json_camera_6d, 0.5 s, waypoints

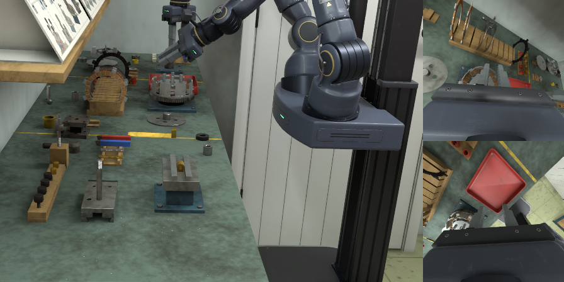R -109 -316 1959, -7 94 32, 65 -20 73, 40. L -142 -241 1779, -83 46 32, -11 -70 71, 18. Base. Camera 507, 7 -94 -33
{"right": {"position": [-0.109, -0.316, 1.959], "rotation": [-0.756, -0.258, 0.601, 0.651, -0.205, 0.731], "gripper": 0.040}, "left": {"position": [-0.142, -0.241, 1.779], "rotation": [-0.548, -0.548, -0.632, -0.114, -0.700, 0.705], "gripper": 0.018}, "base": [0.000, 0.000, 0.000]}

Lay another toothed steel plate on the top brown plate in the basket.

{"right": {"position": [-0.110, -0.316, 1.959], "rotation": [-0.756, -0.259, 0.601, 0.651, -0.208, 0.730], "gripper": 0.040}, "left": {"position": [-0.228, -0.233, 1.779], "rotation": [-0.645, -0.686, -0.335, -0.094, -0.365, 0.926], "gripper": 0.018}, "base": [0.000, 0.000, 0.000]}
